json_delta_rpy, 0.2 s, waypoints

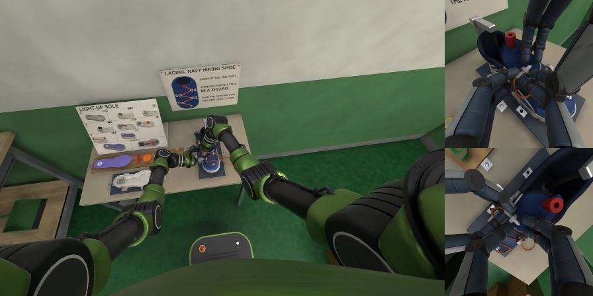R 606 -1 122, 26 4 -96, 76 -63 18, 14, tips 0 -17 146, 12 14 146, -12 14 147. L 607 35 110, 63 -61 -49, -74 -66 -13, 0, tips 0 4 143, 12 -8 147, -12 -2 145. Base. Head -8 60. Camera 101 -8 1003, 49 -7 -87, -14 -99 0

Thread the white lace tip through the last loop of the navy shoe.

{"right": {"position": {"x": 0.3, "y": 0.7, "z": -0.9}, "rotation": {"roll": 0.0, "pitch": 0.0, "yaw": -0.1}, "grip": 0.12, "thumb": {"thumb_x": 0.0, "thumb_y": -1.8, "thumb_z": 0.5}, "index": {"index_x": 0.0, "index_y": -0.2, "index_z": -0.2}, "middle": {"middle_x": 0.0, "middle_y": -0.6, "middle_z": -0.7}}, "left": {"position": {"x": -0.1, "y": -0.4, "z": 0.1}, "rotation": {"roll": -0.1, "pitch": -0.1, "yaw": 0.0}, "thumb": {"thumb_x": 0.0, "thumb_y": -8.9, "thumb_z": -4.1}, "index": {"index_x": 0.0, "index_y": 11.1, "index_z": -4.9}, "middle": {"middle_x": 0.0, "middle_y": 5.9, "middle_z": -2.5}}}
